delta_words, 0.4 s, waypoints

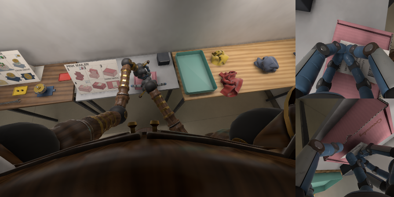R 7 920 494, -4 85 52, -6 -52 85, 16, tips 0 -18 178, 146 0 158, 0 17 179, -146 0 157. L 1 943 616, 56 81 18, 76 -42 -49, 6, tips 0 16 179, 14 6 179, 6 -10 175, -7 1 174. Base. Camera 1043, 0 93 37, 100 0 0

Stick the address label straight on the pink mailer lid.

R right 21 up 15 near 41 tipaway 2 ccw 1 close 1i500500500m500500500r500500500 L down 3 near 22 cw 1 close 1t500497499i497500499m499498502r496494502 B500500500
